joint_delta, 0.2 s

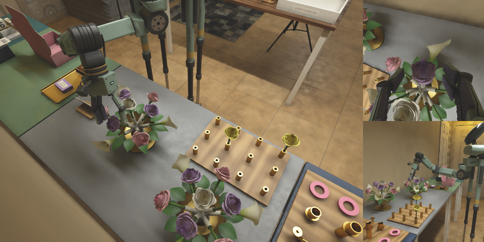R joints 44 88 -62 103 -95 97 57, 776 80 206, 33 22 -92, 2 -97 -22, 76. Torso joints 577. Base. Camera 1110 440 737, -58 -21 -79, -31 95 -3

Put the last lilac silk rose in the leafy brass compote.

R524533536527538519519500 B500500500
